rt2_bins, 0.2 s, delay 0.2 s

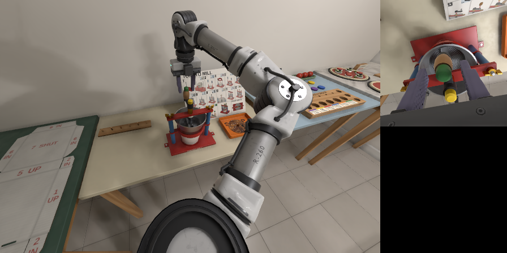R 762 47 283, 1 0 -100, 35 -94 1, 48. Camera 251 4 567, 70 4 -71, 5 -100 0

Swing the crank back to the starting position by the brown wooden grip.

0 128 128 128 128 128 128 153
